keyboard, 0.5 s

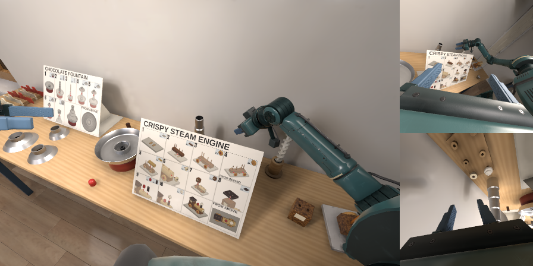R 162 442 536, -24 76 60, -76 24 -60, 49. L -326 220 298, 91 27 31, 40 -39 -83, 110. Base. Head -17 41. Camera 1432, 0 66 75, 100 0 0

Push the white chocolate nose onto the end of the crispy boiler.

R> a15 f95 w19 k3 j12
